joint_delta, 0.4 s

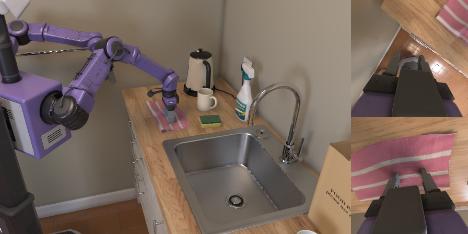R joints 126 -4 -22 81 42 -59 34, 572 -352 924, 0 0 -100, -71 -70 0, 60. L joints 120 11 67 84 88 81 -157, 545 -28 1065, 24 -9 -97, -35 -94 0, 50. Torso joints 761. Camera -614 -1031 1751, 75 41 -52, 48 -88 0

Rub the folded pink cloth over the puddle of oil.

R594423557687509601474501 L499498500497501501498500
